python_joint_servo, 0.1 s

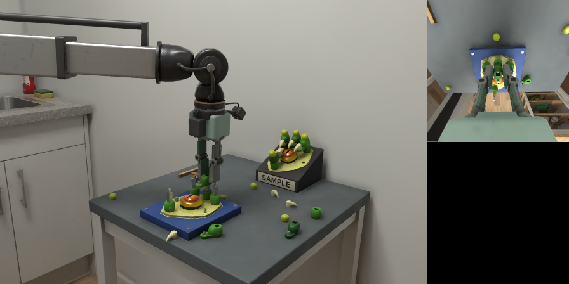R joints 47 87 156 152 1 -87 -47, 579 -554 81, 1 1 -100, 0 -100 -1, 19. Torso joints 709. Base. Camera 0 -1083 366, 72 64 -27, 67 -74 1
arm.servo_j([0.813, 1.518, 0.156, 0.152, 0.014, -1.523, -0.817])
arm.gripper.move(0.019)
torso.move(0.709)
base.move(0.000, 0.000, 0.000)

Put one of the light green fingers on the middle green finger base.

arm.servo_j([0.813, 1.509, 0.156, 0.152, 0.013, -1.514, -0.817])
arm.gripper.move(0.009)
